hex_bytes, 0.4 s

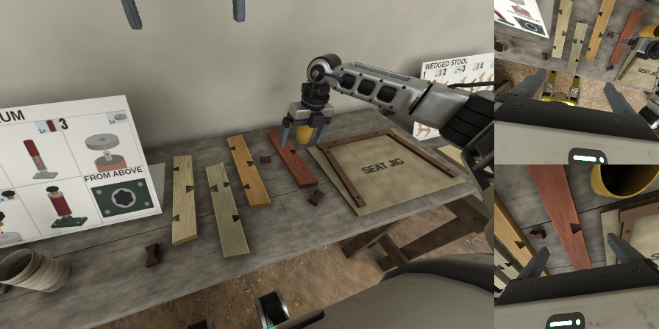R 166 382 445, -7 100 -5, 96 8 25, 110. L -68 41 278, 0 100 0, 95 0 31, 110. Base. Head -18 48. Camera 1244, 0 74 67, 100 0 0

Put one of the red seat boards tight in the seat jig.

8B271485A70E851754000800800800800800800000800800800800800
